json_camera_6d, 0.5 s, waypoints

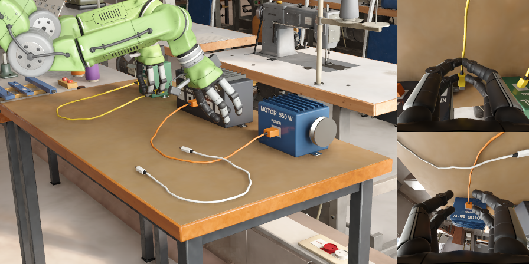R 65 -43 1551, 51 79 35, -45 -11 89, 34, tips 18 -25 146, 18 25 146, -18 26 147, -18 -25 147. L -144 -127 2013, 1 91 42, -55 -34 76, 0, tips 19 3 147, 18 -7 147, -18 -14 146, -18 11 145. Base. Camera 573, -3 -95 -31
{"right": {"position": [0.065, -0.043, 1.551], "rotation": [-0.735, 0.607, -0.301, -0.451, -0.108, 0.886], "gripper": 0.034, "thumb": [0.018, -0.025, 0.146], "index": [0.018, 0.025, 0.146], "middle": [-0.018, 0.026, 0.147], "ring": [-0.018, -0.025, 0.147]}, "left": {"position": [-0.144, -0.127, 2.013], "rotation": [-0.834, 0.240, -0.496, -0.551, -0.340, 0.762], "gripper": 0.000, "thumb": [0.019, 0.003, 0.147], "index": [0.018, -0.007, 0.147], "middle": [-0.018, -0.014, 0.146], "ring": [-0.018, 0.011, 0.145]}, "base": [0.000, 0.000, 0.000]}

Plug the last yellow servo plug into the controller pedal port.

{"right": {"position": [0.065, -0.043, 1.551], "rotation": [-0.735, 0.607, -0.301, -0.452, -0.108, 0.886], "gripper": 0.033, "thumb": [0.018, -0.025, 0.146], "index": [0.018, 0.025, 0.146], "middle": [-0.018, 0.026, 0.146], "ring": [-0.018, -0.025, 0.147]}, "left": {"position": [-0.102, -0.133, 1.907], "rotation": [-0.825, 0.342, -0.451, -0.540, -0.237, 0.808], "gripper": 0.000, "thumb": [0.019, -0.024, 0.129], "index": [0.018, 0.031, 0.120], "middle": [-0.018, 0.021, 0.124], "ring": [-0.018, -0.022, 0.124]}, "base": [0.000, 0.000, 0.000]}
